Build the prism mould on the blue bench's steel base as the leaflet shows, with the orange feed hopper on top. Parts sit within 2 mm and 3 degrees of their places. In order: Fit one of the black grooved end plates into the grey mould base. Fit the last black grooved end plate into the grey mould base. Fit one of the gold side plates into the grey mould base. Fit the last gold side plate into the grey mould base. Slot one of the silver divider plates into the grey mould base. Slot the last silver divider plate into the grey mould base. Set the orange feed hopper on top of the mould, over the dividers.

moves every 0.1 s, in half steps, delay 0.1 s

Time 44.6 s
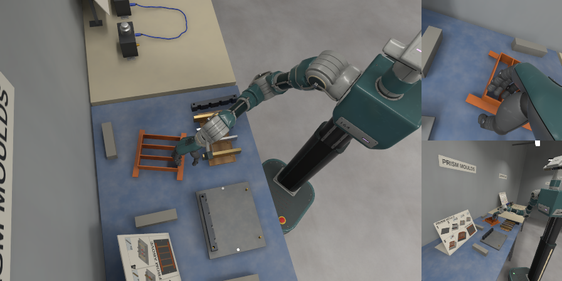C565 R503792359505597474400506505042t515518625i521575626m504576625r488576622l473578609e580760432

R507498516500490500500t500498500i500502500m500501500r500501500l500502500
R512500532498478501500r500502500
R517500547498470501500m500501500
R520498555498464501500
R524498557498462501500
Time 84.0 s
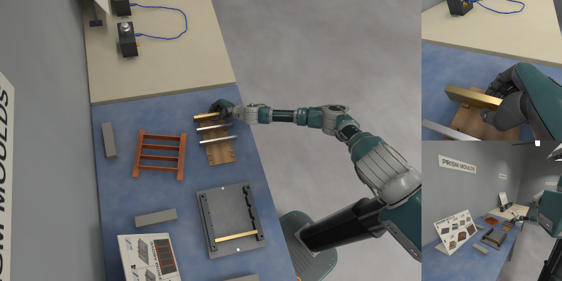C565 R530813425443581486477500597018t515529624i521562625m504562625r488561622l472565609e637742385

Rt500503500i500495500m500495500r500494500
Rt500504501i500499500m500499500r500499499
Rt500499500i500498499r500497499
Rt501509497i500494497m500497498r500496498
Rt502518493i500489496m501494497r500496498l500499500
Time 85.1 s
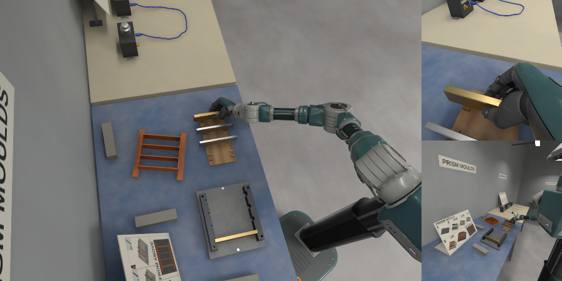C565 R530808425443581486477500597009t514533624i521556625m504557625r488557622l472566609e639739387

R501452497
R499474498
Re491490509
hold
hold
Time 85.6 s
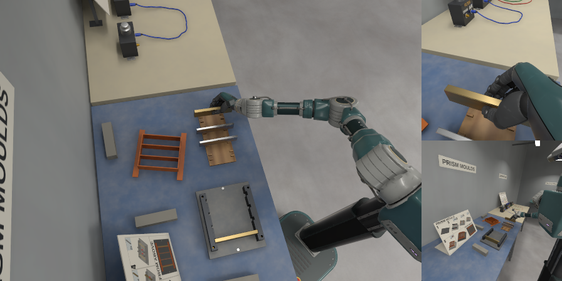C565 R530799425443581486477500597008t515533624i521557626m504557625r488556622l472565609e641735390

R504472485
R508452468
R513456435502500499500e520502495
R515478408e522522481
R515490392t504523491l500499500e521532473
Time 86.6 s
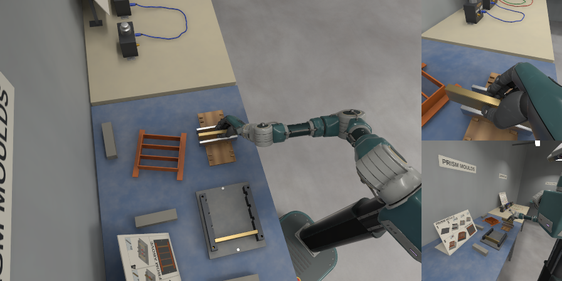C565 R535792391443581488477498597008t515533624i521557626m505556625r488556622l472564609e651744381

R516496394502500499500e499534463
R515496392e495536460
R517498391502498499500e496536456
R518498393e495536454
R518496393501498502500e491536451
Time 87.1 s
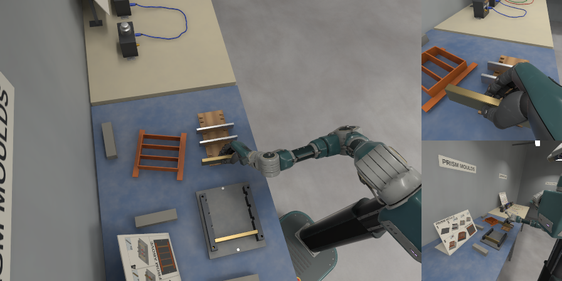C565 R539792363443581489477496597008t515533624i521557626m505556625r488556622l472564609e652754369

R516496394e489534450
R517500396e485530452
R516506403502500499500t504524490i499486494r500498499e472520473
R514516428e475512487
R508522459e487506491
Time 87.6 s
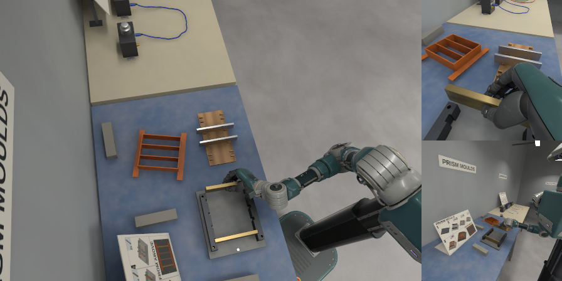C565 R543793335443581490477495597008t516533624i521557626m505556625r488556622l472564609e648762357

R506518484
R504504494
hold
hold
hold
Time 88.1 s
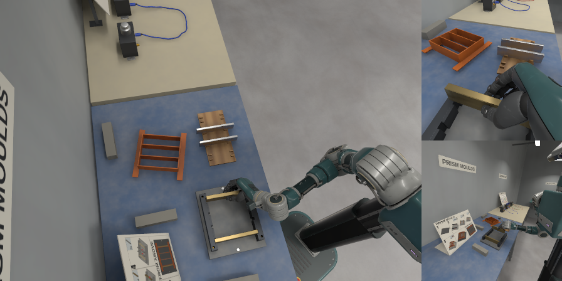C565 R544797330443581490476495597008t516533624i522557626m505557625r488556622l472564609e647763355

hold
R504494500
R505494502
hold
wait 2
R504500498503498503500
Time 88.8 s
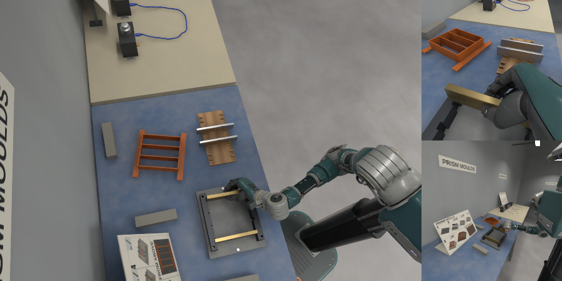C565 R544797330443581490476495597008t516533624i522557626m505557625r488556622l472564609e647763356

R504506498505496506500
R504510500505496506500
R504510500502498505500
R504508500
R506506499
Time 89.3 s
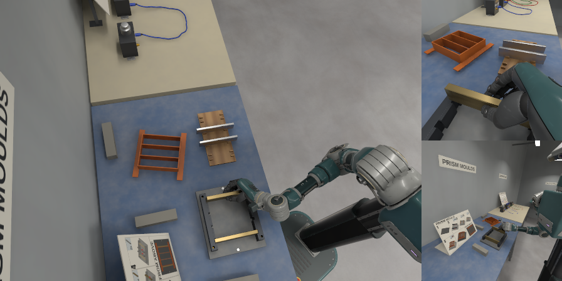C565 R544800330440579491474491596008t516533624i522557626m505557625r488556622l472564609e648762356

R507504501
R509500500502500499500
R506498499501500497500
hold
R504500500501500497500t502523491i498484494
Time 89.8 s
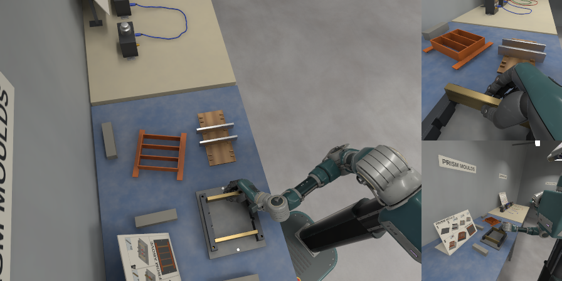C565 R545801330440580492474491596008t516533624i522557626m505557625r488556622l472564609e649762356

R504500500502500495500
R502502499
R502504499500500496500
hold
hold
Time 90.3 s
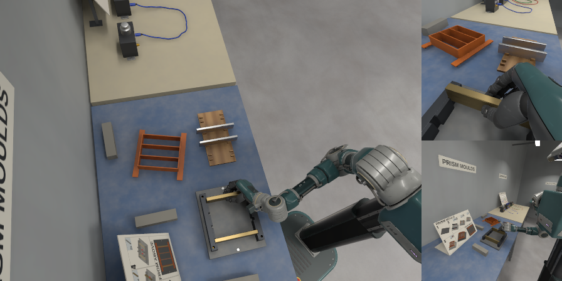C565 R544803330443582492474491596008t516534624i520557626m504557625r488556622l472564609e648763355

hold
R504510500t502523491i500484493r500499500e495500504
R504526500e496500502
R504534500e497502497
R504534500t501518494i500488496m500495498e498502496
R502520499t501506498i500496499m500498499r500499500
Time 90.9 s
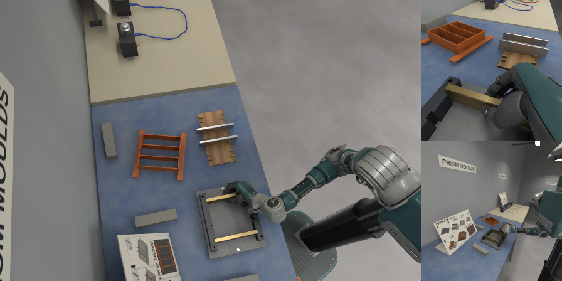C565 R544808330444582492474491596008t516533624i521557626m505556625r488556622l472564609e647763355

Rt501500500i500501500m500501500r500501500l500501500
Rt500499500i499501500m500502500l500502500
Rt500499500i499502500m500502500r500502500l500503500
Rt500498500i500502500m500503500r500503500l500503500
Rt499495500i500507500m500507500r500508500l500505500
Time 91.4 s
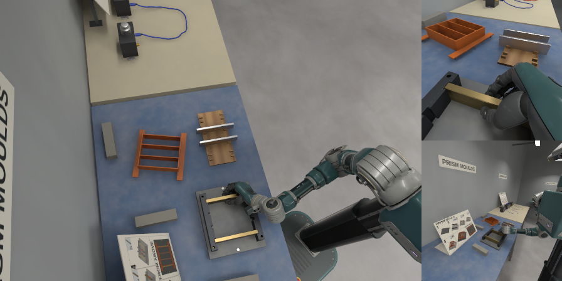C565 R544811330443582492474491596013t516531624i520559626m504559625r487557622l472567609e647764355

Rt499493500i500508499m500508500r500508499l500506500
Rt499496500i500506499r500508500l500503500
Rt499500500l500499500
Rt500501500r500502500
hold
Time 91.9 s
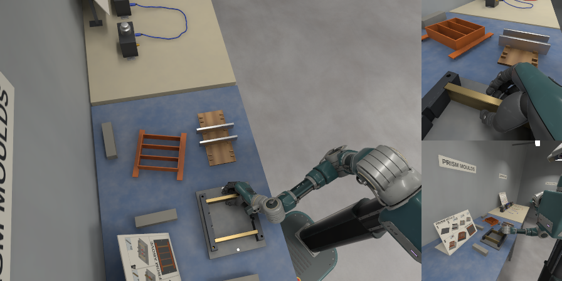C565 R544811330443582492474491596026t515526624i520567625m504567625r487568622l472571609e647764355

hold
R502472499i501500500
R503444501
R501422513e499488522
R498416529e496482535
R491438559498500501500e499474547
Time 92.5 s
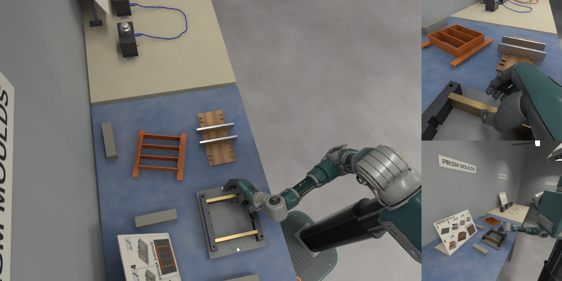C565 R544801332443582492474491596026t515526624i521567625m504567625r487568622l473570609e648762357

R488468586e508466556
R488488600497502499500e513460558
R489496602496502500500e513458553
R487498602e511458550
R487498602498502501500e508458547
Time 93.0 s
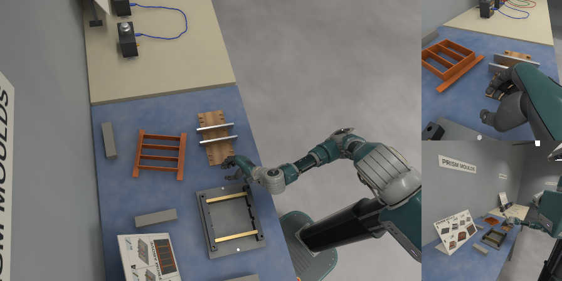C565 R541792354444582490474494596026t515526624i521567625m504567625r487568622l473570609e649753370

R487498602497502499500e504460544
R487498602496502500500e501460541
R487498602e499460538
R486498601498502501500e494460536
R488500600497502499500e490462535
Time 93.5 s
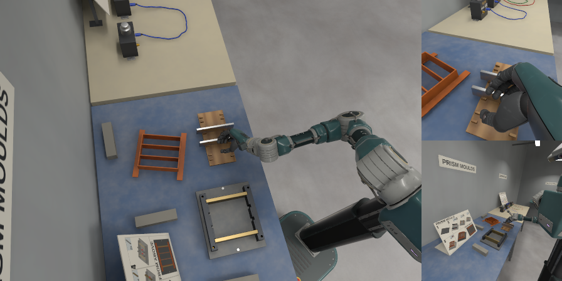C565 R538792382444582488475497597026t515526624i521567625m504567625r487568622l473570609e651742382

R488500600497502499500e484464533
R487512593497502499500e480472524
R490526579498502501500e476484515
R493538549
R498540521
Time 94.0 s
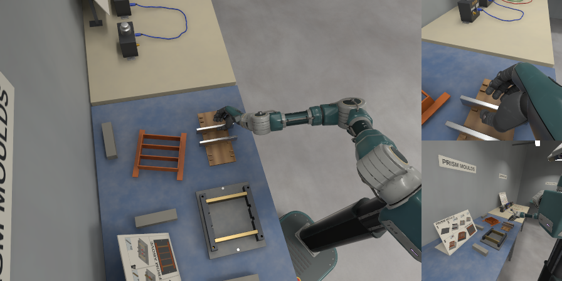C565 R534795407444582486477500597026t515526624i521567625m504567625r487568622l473570609e647734389

R499526503
hold
hold
hold
hold
hold
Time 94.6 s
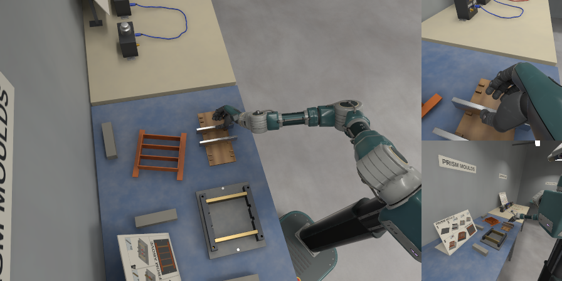C565 R534801410444581487477500597026t515526624i521567625m504567625r487568622l473570609e646737388

R500500496
R498500495
hold
hold
hold
R501514497
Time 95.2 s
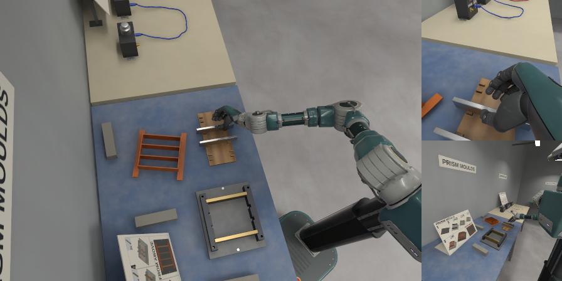C565 R534801410444582487477500597026t515526624i521567625m504567625r487568622l473570609e646737387

R499530498499500498500
R499540498
R499538498
R501536497e488518488
R503528497e487514491
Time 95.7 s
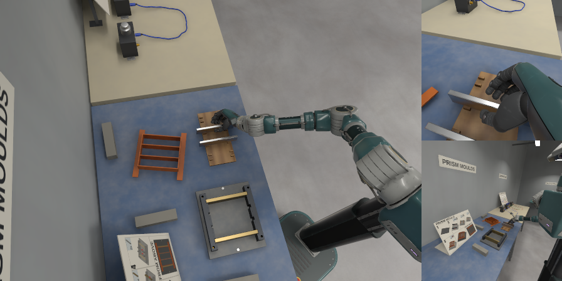C565 R533809410444582486477501597026t515526624i521567625m504567625r487568622l473570609e644741385

R501516497e491508495
Re493504499
hold
Rt500502500i500498500m500497500r500497500l500497500
Rt500504500i500496500m500495500r500495500l500495500
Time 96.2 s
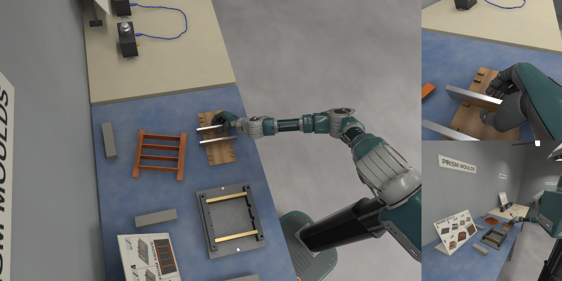C565 R534813410444582486477501597026t515526624i521567625m504567625r487568622l473570609e643743383

Rt500504500i500496500m500495500r500495500l500495500
Rt500504500i500496500m500495500r500495500l500495500
Rt500504500i500496500m500495500r500495500l500495500
Ri500496500m500495500r500495500l500496500
Rt500504500i500495500m500495500r500495500l500501500
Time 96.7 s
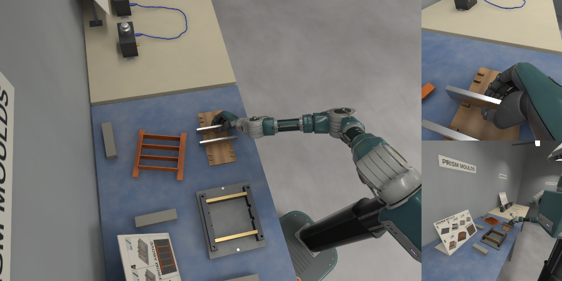C565 R533813410444582486477500597013t515532624i521561625m504559625r487559622l472563609e643743383

Rt500504500i500495500m500495500r500495500
Rt500504500i500495500m500500499r500495500
Rt500499500i500495500r500500499
Rt500505499i499498499m500497499r500498499
Rt501514495i499494497m500494498r501497499l500499500
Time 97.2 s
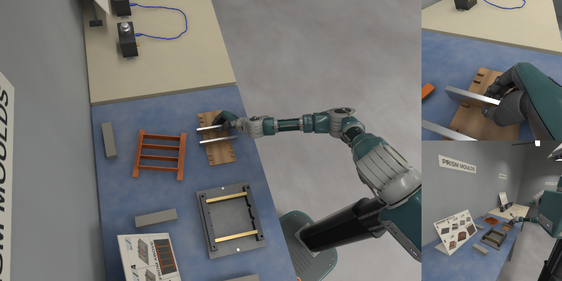C565 R534812410444582487477500597008t515533625i522556626m504557625r487556622l472564609e643743383

Rt502522491i499490495m500492497r501497499
Rt502523491i499489495m500492497r501496498
R501496497t502521492l500499500
R501484497
R500470496
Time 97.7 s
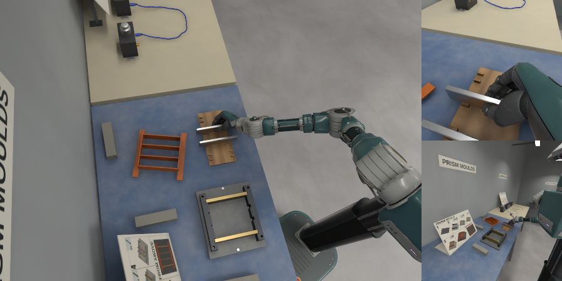C565 R534812410444582486477500597005t515536624i520556625m504556626r488556622l472563609e643743383

R500450496m501492496l500499500
R500436496e504468524
R501440497e502468523
R501456497i500488495r500499500l500499500e497476519
R499478498e496486511
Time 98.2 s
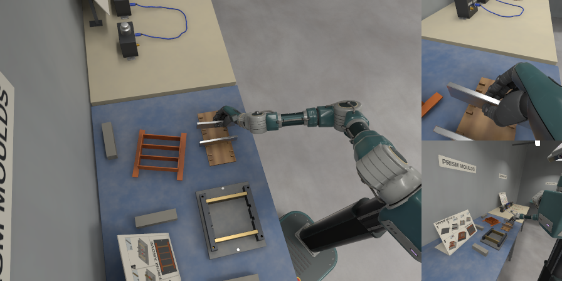C565 R534800410444582487477500597004t516536624i520556625m504555625r488554621l473562609e646737387

R499490498e494494505
Re495498502
hold
R503492497
R504474485
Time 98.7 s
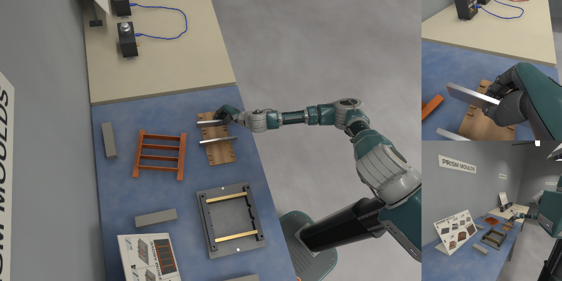C565 R533799410444582487477500597004t516536624i521556625m504555625r488555621l473561609e646736388

R506458469502500499500e509502496
R510462439e516524477
R515478412503498501500e517536468
R515490397503498501500e514536467
R516494394502498499500e507532471
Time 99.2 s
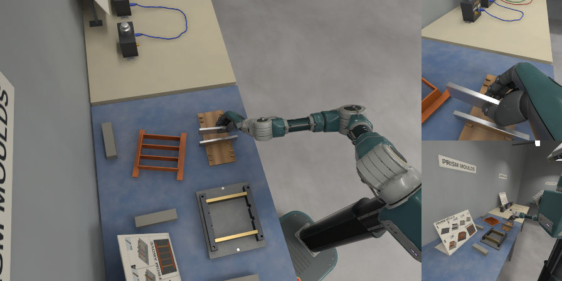C565 R536792396444582488477499597004t516536624i521556625m504555625r488555621l473561609e650739385

R516498394502496499500e504532470
R517498396504496498500e502534466
R517498396t501521492i499489496m500492496l500499500e499534463
R517498396503498501500e496534462
R517498396e494534461
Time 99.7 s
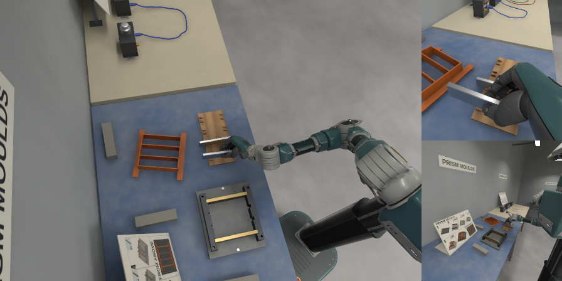C565 R540792369445583489475497597004t515536624i520557625m504555625r488554621l473561609e652749375

R517496396502496499500e490534458
R517498396502496499500e488534455
R517498396t501520492i500487495m501491495l500499500e488536453
R517498396502498499500e481532454
R517498396e474528461
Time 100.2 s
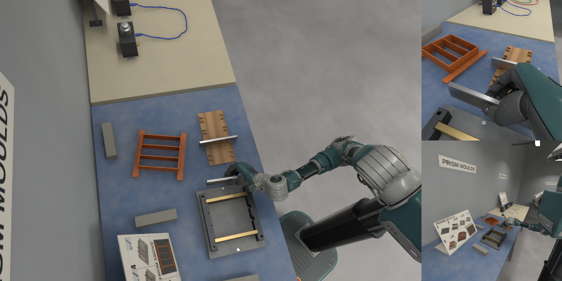C565 R544792341445583489473495596004t515536624i520557625m504555625r488554621l473560609e650758363

R518500398502498499500e476526456
R517506405502496499500e474524461
R512516429e479516472
R508522459e488510483
R505514482500500500500e499504492
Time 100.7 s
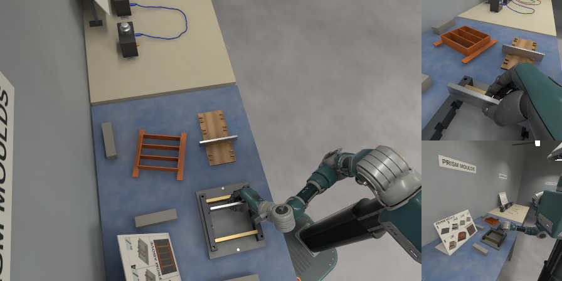C565 R547795318446584490471493595004t515536624i520556625m504555625r488554621l473559609e644765352

hold
hold
R504498500
Ri500488495r499500500l500499500
hold
R504496500
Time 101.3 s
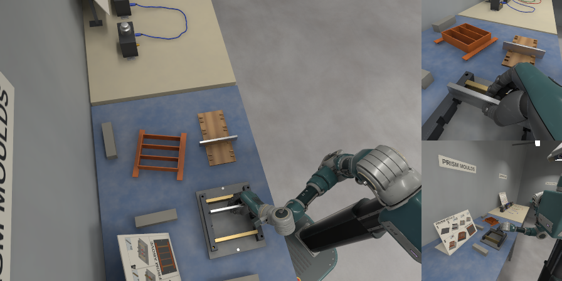C565 R547796317446584490471493596004t515536624i521556625m504555625r487555621l473559609e644766351

R505498502
hold
hold
hold
R502502499500500504500e496496511
R500508500499500507500e492494517
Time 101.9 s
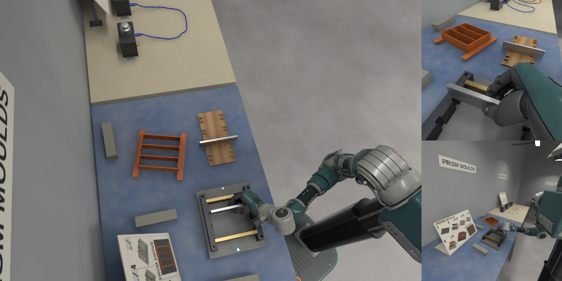C565 R548796317446584490471493595004t515536624i521556625m504555625r487555622l473559609e645766351

R498512501499500507500e495494513
R500512500500500504500e500498504
R504510498e503498501
R506506499e503498501
R507502501e503498503
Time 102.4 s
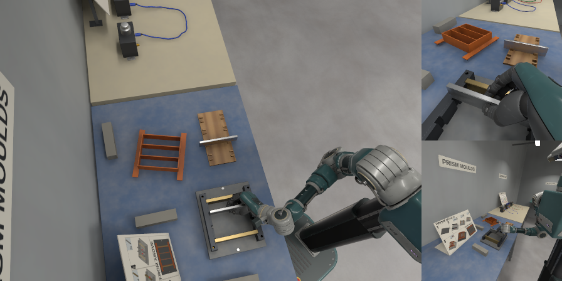C565 R547800317442581489471492596004t515536624i521556625m504555625r487555622l473559609e644765353

R507500501e502500504
R504498500501500497500
R504500500
R504500500500500496500t500520492m501490495r501499500l500499500
R504500500
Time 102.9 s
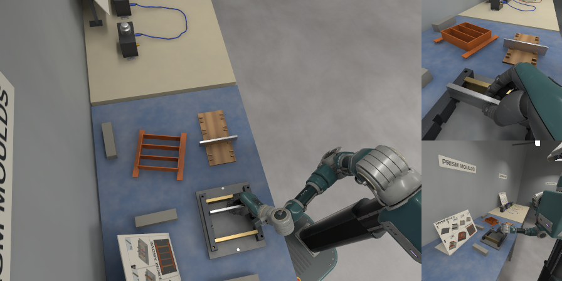C565 R547801318443582490471492595004t516536624i522556625m504555625r487555622l473559609e644765353

R502502499501500497500
R502504499503500497500
R502502499501500497500
hold
hold
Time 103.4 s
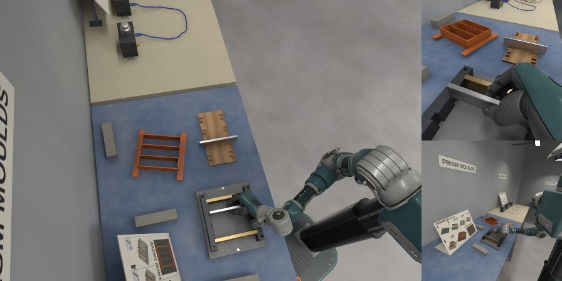C565 R547803317446584490471492595004t516536624i522556625m504555625r488555622l473558609e643765352

hold
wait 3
R502494499
hold
hold
R504496498
